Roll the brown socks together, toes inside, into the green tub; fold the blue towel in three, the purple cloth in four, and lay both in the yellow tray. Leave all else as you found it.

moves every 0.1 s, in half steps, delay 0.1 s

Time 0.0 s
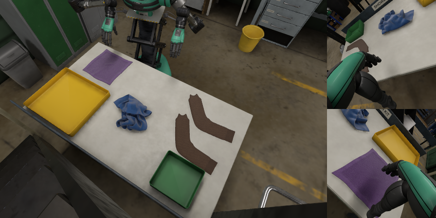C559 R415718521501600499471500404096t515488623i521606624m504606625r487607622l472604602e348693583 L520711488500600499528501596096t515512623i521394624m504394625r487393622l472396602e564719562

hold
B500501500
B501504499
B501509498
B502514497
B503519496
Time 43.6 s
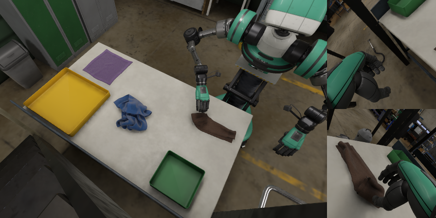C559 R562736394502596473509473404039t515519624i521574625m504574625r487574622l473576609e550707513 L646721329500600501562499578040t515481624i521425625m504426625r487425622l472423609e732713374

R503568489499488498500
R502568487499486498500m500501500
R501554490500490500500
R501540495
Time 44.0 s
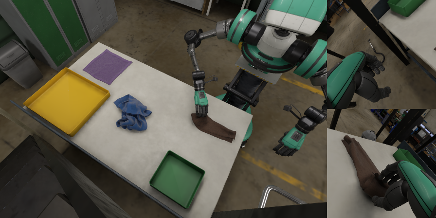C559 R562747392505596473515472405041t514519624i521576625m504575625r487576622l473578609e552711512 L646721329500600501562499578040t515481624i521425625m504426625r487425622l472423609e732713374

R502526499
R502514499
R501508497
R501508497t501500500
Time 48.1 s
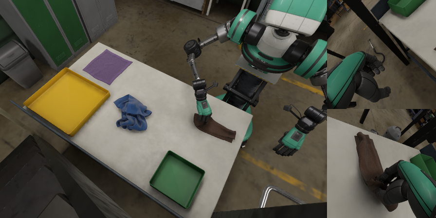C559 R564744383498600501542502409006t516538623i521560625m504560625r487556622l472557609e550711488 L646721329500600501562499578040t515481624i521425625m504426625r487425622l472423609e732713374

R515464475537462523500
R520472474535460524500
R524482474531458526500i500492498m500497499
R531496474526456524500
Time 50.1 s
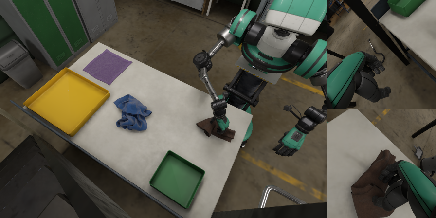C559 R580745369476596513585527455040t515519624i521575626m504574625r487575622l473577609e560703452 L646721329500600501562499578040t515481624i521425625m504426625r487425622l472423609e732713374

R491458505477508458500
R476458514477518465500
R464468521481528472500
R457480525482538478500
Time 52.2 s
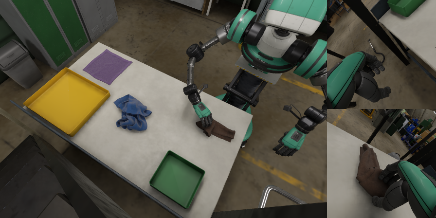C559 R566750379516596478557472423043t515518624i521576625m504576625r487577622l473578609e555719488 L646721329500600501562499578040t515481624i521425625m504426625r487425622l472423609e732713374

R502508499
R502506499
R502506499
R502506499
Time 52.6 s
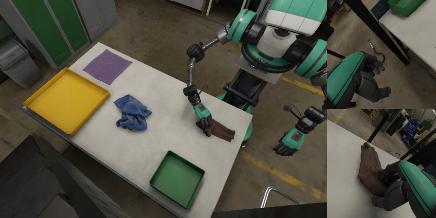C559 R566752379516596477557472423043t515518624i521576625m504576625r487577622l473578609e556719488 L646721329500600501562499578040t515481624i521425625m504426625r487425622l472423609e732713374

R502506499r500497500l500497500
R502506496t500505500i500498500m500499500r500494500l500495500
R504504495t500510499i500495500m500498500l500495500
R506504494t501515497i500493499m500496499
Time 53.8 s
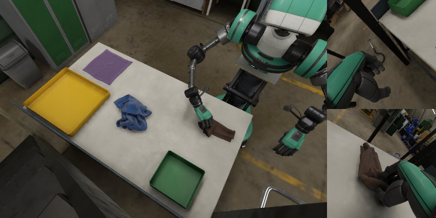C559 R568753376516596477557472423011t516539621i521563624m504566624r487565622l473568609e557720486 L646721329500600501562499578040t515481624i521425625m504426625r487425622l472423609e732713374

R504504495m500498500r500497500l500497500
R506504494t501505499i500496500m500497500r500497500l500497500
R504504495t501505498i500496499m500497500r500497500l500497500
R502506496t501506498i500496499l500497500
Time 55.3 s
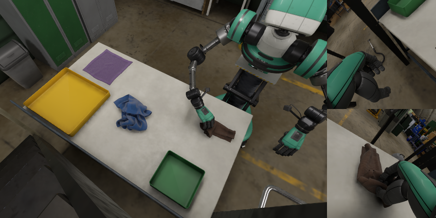C559 R569751374513598483564478426004t516541622i521559624m504560624r487557622l472559609e556719481 L646721329500600501562499578040t515481624i521425625m504426625r487425622l472423609e732713374

R512458488524462525500t500508498i499494499m500497500
R516456488526464529500t500508497
R524456486527474533500t500509497m500497499r500499500l500499500
R535458481528484539500i500493498m500496499r500498500l500498500
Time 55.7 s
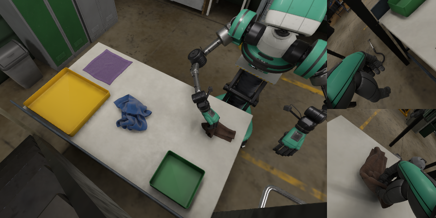C559 R571743372497600502582504443003t516541623i521559625m504559625r487557622l472558609e555710466 L646721329500600501562499578040t515481624i521425625m504426625r487425622l472423609e732713374

R546466480530492543500t500510497
R558480477528498544500
R566504475525500543500i500493498r500499500
R568524474521500536500t500511496i499492498m500496499r500499500l500499500
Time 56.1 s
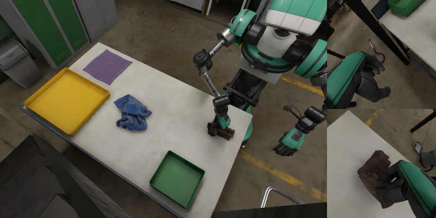C559 R580738369467592521578539452003t516540623i521559625m504558625r487555622l472557609e560700450 L646721329501600501562499578040t515481624i521425625m504426625r487425622l472423609e732713374

R560538476514500524500
R545542482507500512500t501512496r500499500l500499500
R529534490i500492497r500498500l500499500
R516520495497498499500t501511496i500493497m501497499r500499500l500500501
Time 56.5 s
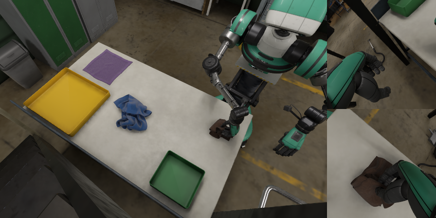C559 R591745365454583530571555456003t516540623i520558625m504558625r487554622l472556609e571697438 L646721328500600501562499578040t515481624i521425625m504426625r487425622l472423609e732713374

R504506500496498498500t500500499i500501499m501504500r500508501l499507501
R498498501497500495500t499486500i500512500m500513500r500518500l499517501
R497494502497500495500t499479501i500517500m500515500r500522500l500516500
R497494502496500493500t499478501i500516500m500514500r500515499l499514500
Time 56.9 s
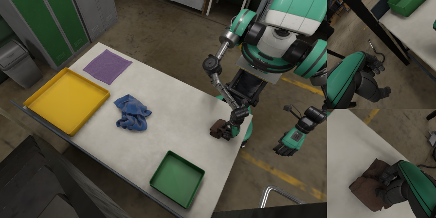C559 R592746364455585528572553456015t516534623i521564625m504565625r487564622l471566610e572699438 L646721329500600501562499578040t515481624i521425625m504426625r487425622l472423609e732713374

R502494499493500488500t500488500i500508500m500507500l501509499
R507494496488500479500t500496500r500502500
R512494493483500471500
R515492491479502464500e475524533
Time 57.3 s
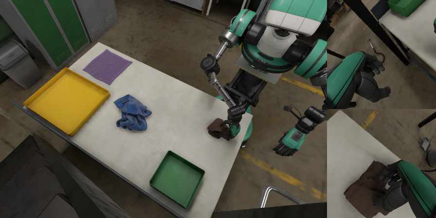C559 R593745363464591522578542453042t515518624i521576625m504575625r487575622l472578609e570700441 L646721329500600501562499578040t515481624i521425625m504426625r487425622l472423609e732713374

R514484492476502459500e474526539
R503472498475500457500
R482460513474500455500
R458458527473500458500
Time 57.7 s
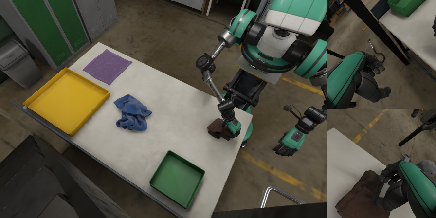C559 R596741362492600505585509448042t515518624i521576625m504575625r487576622l472578609e565706449 L646721329500600501562499578040t515481624i521425625m504426625r487425622l472423609e732713374

R436468540475502461500
R430482544480500466500
R441494535486500473500
R462498522493500483500
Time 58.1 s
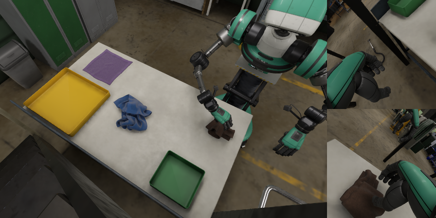C559 R584735369518598488583478449042t515518624i521575625m504575625r487576622l472578609e558712463 L646721329500600501562499578040t515481624i521425625m504426625r487425622l472423609e732713374

R483500510
R495500503499500498500
hold
hold
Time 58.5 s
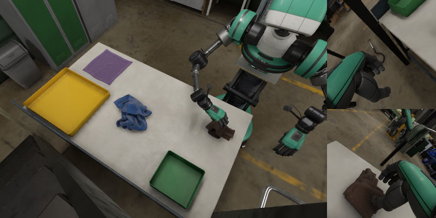C559 R581735371523596486582473449042t515518624i521575625m504575625r487576622l472578609e557714467 L646721329500600501562499578040t515481624i521425625m504426625r487425622l472423609e732713374

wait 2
R501500502t500498500i500501500m500502500r500502500l500501500
R492518507500504500500t500497500i500503500m500503500r500503500l500503500
R480544514500512500500
R475558520500516500500
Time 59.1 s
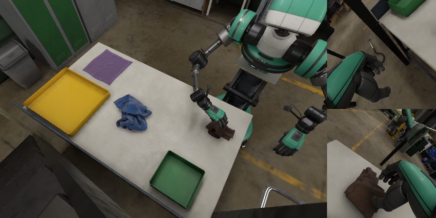C559 R580738371523596485581473448046t515517624i521577625m504577625r487578622l472580609e557715468 L646721329500600501562499578040t515481624i521425625m504426625r487425622l472423609e732713374

R473558521500516500500
R482552513500512500500
R493548504
R502532499
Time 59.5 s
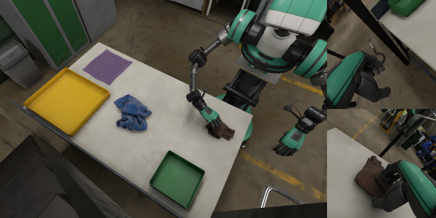C559 R576749374522596483575473440048t515516624i521578625m504578625r487578622l472581609e558719476 L646721329500600501562499578040t515481624i521425625m504426625r487425622l472423609e732713374

R502518499
R502508499
R502508499
R503508501
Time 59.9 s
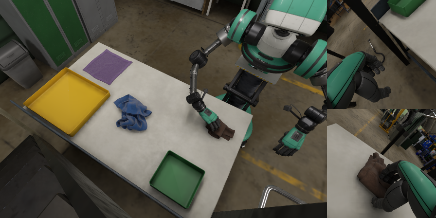C559 R576753374522596483575473440048t515515624i521578625m504578625r487579622l472581609e559720476 L646721329500600501562499578040t515481624i521425625m504426625r487425622l472423609e732713374

Rt500502500i501499500m500499500r500498500l500498500
R503506498t500503500i500499500m500499500r500495500l500494500
R505506497t501507500i500497500l500495500
R507504496t501512499i500494500m500497500
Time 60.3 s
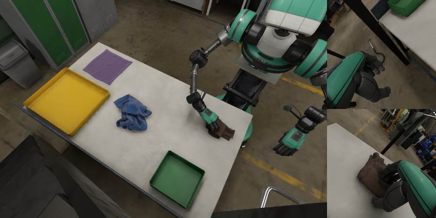C559 R576753374521596483575473440046t515517624i521578625m504578625r487576622l472577609e559720476 L646721329500600501562499578040t515481624i521425625m504426625r487425622l472423609e732713374

R507504496t501513498i500493499m500496499r500498500l500498500
R507502496t501513497i500492499m500495499r500497500l500497500
R507500496t500511498i500492499m500495500r500495500l500496500
R507502496m500496500l500496500
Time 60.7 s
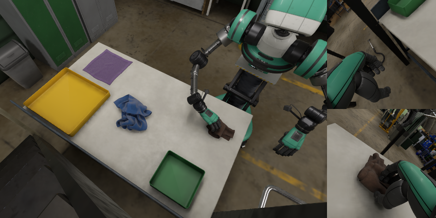C559 R577753373522596483575473440026t516531622i521571624m504573624r487572622l472574609e560721475 L646721329500600501562499578040t515481624i521425625m504426625r487425622l472423609e732713374

R507504496t500505499i500494499m500496500r500496500l500496500
R507504496t500505499i500494499m500496500r500496500l500496500
R507502496m500496500r500496500l500496500
R507502496t500505499i500495500
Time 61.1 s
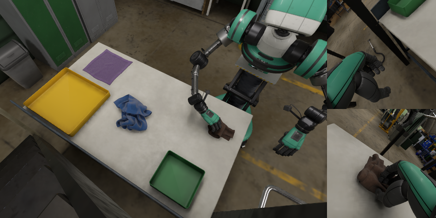C559 R579753372522596483575472440016t516536622i521566624m504568624r487567622l472569609e560721474 L646721329500600501562499578040t515481624i521425625m504426625r487425622l472423609e732713374

R507504496t500505499i500495500m500497500r500497500l500497500
R509504495t500506499m500497500r500497500
R509504495i500495499m500497500l500497500
Rt500507498i500495499m500496500r500497500
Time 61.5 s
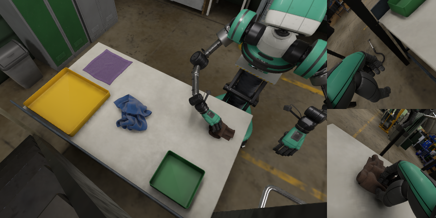C559 R580753371522596483575472440012t516537622i521564624m504566624r487564622l472566609e561721473 L646721329500600501562499578040t515481624i521425625m504426625r487425622l472423609e732713374

Rt500507498i500495499l500497500
Rt500508498i500495499r500497499
Rm500497499
Ri499494499m500496499r501497499l500499500
R502506499t500508497l500499500
hold
Rt500509497i500494498m500496499r500498500l500498500
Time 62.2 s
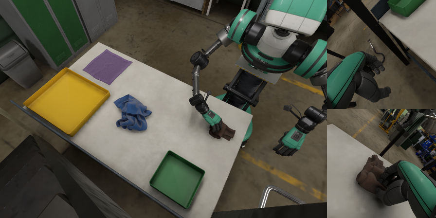C559 R580753371522596483575472440010t516538622i521562625m504563625r488560621l472562609e561721473 L646721329500600501562499578040t515481624i521425625m504426625r487425622l472423609e732713374

R500500500
R502494499503498505500
R507490496507494512500
R514474492516488523500
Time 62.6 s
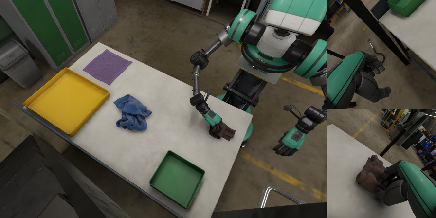C559 R580752371520597484576475440009t516538622i521561624m504563625r487560622l472560609e561721473 L646721329500600501562499578040t515481624i521425625m504426625r487425622l472423609e732713374

R520456486524484532500
R525444480528486539500t500509497
R536444479528488544500r500498500
R546452475530494547500i500494499
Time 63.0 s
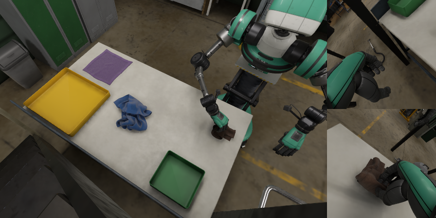C559 R584744368497600502584503446008t517539622i521561624m504562625r487559622l472560609e559712462 L646721329500600501562499578040t515481624i521425625m504426625r487425622l472423609e732713374

R554464470530498547500m501497499
R566486463528500546500
R574506461524498541500i499494498m500496499l501499500
R573526462519498533500t500510497i499494498e582456426
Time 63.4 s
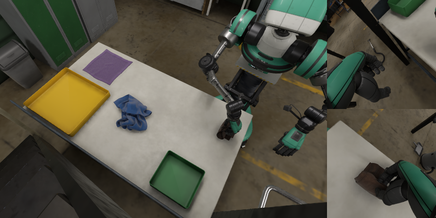C559 R594738363465591522578541452007t517538623i521560625m504562624r487558622l472560609e567700442 L646721329501600501562499578040t515481624i521425625m504426625r487425622l472423609e732713374

R564538467511500522500r500499500e568460446
R544538476i500494498e543472467
R529530485499500503500r500499500e525484483
R512516493499500498500t500505498i500498499m501501500r500503500l499503501e508490493
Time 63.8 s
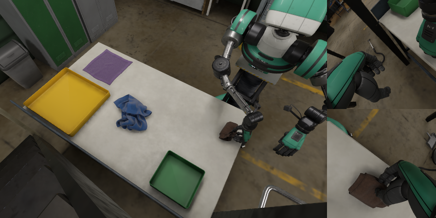C559 R605745357453584529571555456007t516538623i521560625m504561624r487558622l473559609e582692430 L646721328500600501562499578040t515481624i521425625m504426625r487425622l472423609e732713374

R503504498498500497500t499491501i500509501m500510501r500513500l499511501e496492500
R498496501497500495500t499479501i500517501m500516501r500518500l499518501e485492506
R498494504497500495500t499476501i500518500m500517500r501514500l500514500e482492508
R498494501495500491500i500512500m500510500r500511499l501511499e477492512
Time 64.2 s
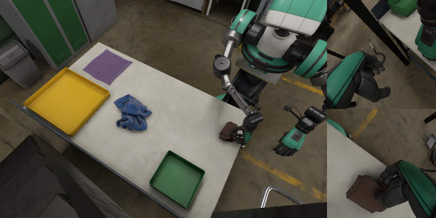C559 R606746356455585528573553456031t516526624i521572626m504572626r487571622l472572611e582690429 L646721329500600501562499578040t515481624i521425625m504426625r487425622l472423609e732713374

R502494499492500486500t499492500r500506499l501507499e473498514
R507494496486500476500i500501500
R512494493480500466500r500502500
R512488493476500459500
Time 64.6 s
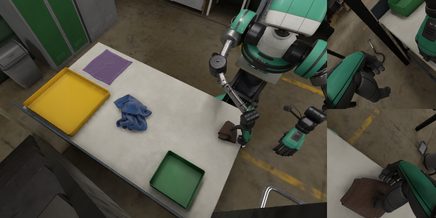C559 R608745355466592521578540452051t515514624i521579625m504579625r487579621l473581610e577690432 L646721328500600501562499578040t515481624i521425625m504426625r487425622l472423609e732713374

R508478498475500457500t500501500
R491466508474500455500
R469458518474500455500
R443466534476502459500
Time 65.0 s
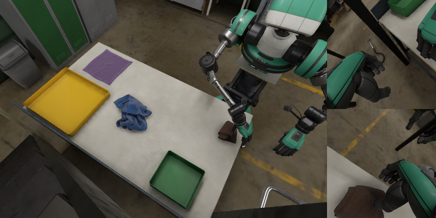C559 R609740355496600502585505448050t515514624i521579625m504579625r488580621l473582610e567697442 L646721328500600501562499578040t515481624i521425625m504426625r487425622l472423609e732713374

R429478545478500462500e446538590
R432492542482500469500e460530577
R448498531487500478500
R472502516496500489500
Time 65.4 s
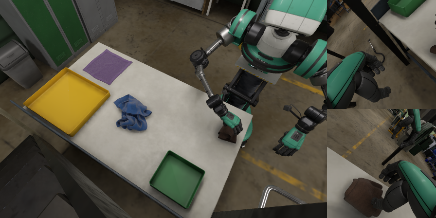C559 R597736362520597487583476449050t515514624i521579625m504579625r488580621l473582610e556705459 L646721329500600501562499578040t515481624i521425625m504426625r487425622l472423609e732713374

hold
hold
R500500500500500500500
hold
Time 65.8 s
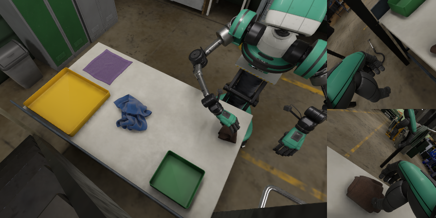C559 R595736363523596486582473450050t515514624i521579625m504579625r488580621l473582610e555707462 L646721329500600501562499578040t515481624i521425625m504426625r487425622l472423609e732713374

hold
hold
Rt500498500i500501500m500502500r500502500l500502500
R499522503500502500500
R494550506500504500500r500501500
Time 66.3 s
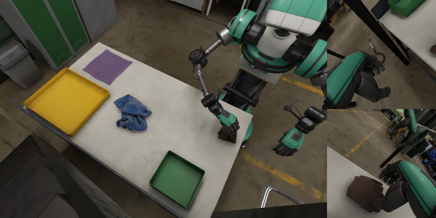C559 R595736363523596486582473450050t515514624i521579625m504579625r488580621l473582610e555707462 L646721329500600501562499578040t515481624i521425625m504426625r487425622l472423609e732713374

R491566508500504500500i500501500
R490558506500504500500
R495546503500504500500
R501534502
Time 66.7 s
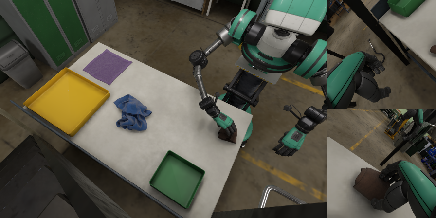C559 R593747364523596485581472448053t515513624i521581625m504581625r487581621l473584610e557711465 L646721329500600501562499578040t515481624i521425625m504426625r487425622l472423609e732713374

R502522499
R502514499
R502508499
R503506501
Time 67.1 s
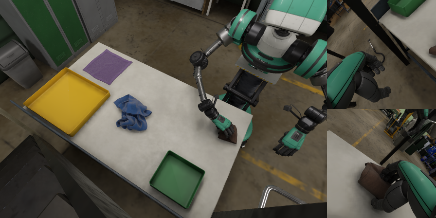C559 R593752364523596485580472447053t515513624i521581625m504581625r488581621l473584610e558713465 L646721329500600501562499578040t515481624i521425625m504426625r487425622l472423609e732713374

R502506499
R502508499t500502500i500498500m500498500r500498500
R503506498t500503500i500499500m500499500r500494500l500494500
R506506499t500508500i500496500m500498500
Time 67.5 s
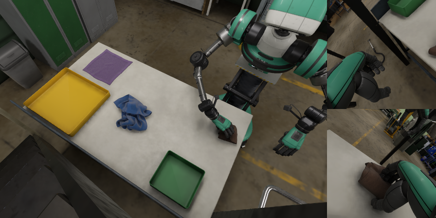C559 R593752364523596484580472447053t515512624i521581625m504581625r488581621l473584610e558713465 L646721329500600501562499578040t515481624i521425625m504426625r487425622l472423609e732713374

R507504496t501513499i500494500m500497500l500494500
R507502496t501514498i500493499m500496499r500497500
R507500496t501513498i500492499m500495499r500496500l500497500
R507502496t501511498i500491499m500494499r500495500l500495500
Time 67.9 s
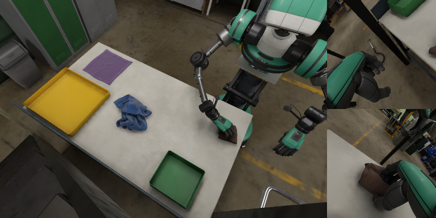C559 R594753363523596485580472447038t516524623i521576625m504577625r488575621l473577610e559713464 L646721329500600501562499578040t515481624i521425625m504426625r487425622l472423609e732713374

R507502496t500508499m500495500r500496500
R507502496t500507499i500493500m500495500r500496500l500495500
R505502497t500506499i500493499m500495500r500496500l500496500
R505504497t500506499i500493499m500495500r500496500l500496500
